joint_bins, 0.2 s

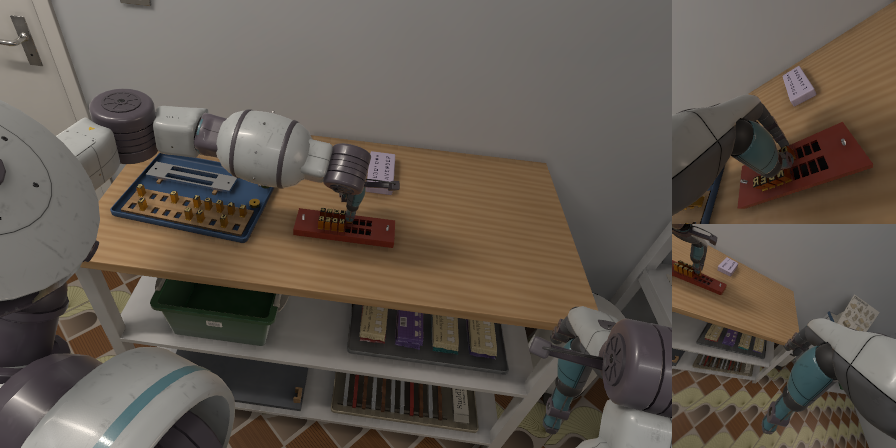R joints 15 65 63 123 81 -100 10, 469 -595 237, 0 0 -100, 100 0 0, 119, tips 21 -13 152, 30 130 154, 6 130 155. L joints 125 11 -95 88 53 -93 102, 827 -119 56, 2 0 -100, -90 -43 -2, 0, tips 23 -44 153, 25 -75 155, 9 -55 78. Torso joints 304. Base. Camera 20 -418 831, 67 27 -69, 43 -90 6

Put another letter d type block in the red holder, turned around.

128 128 128 128 128 128 128 255 128 128 128 128 128 128 128 128 128 129 128 126 128 129 130 129 0 128 128 128 128 128 128 128 128 128 128 128 128 128
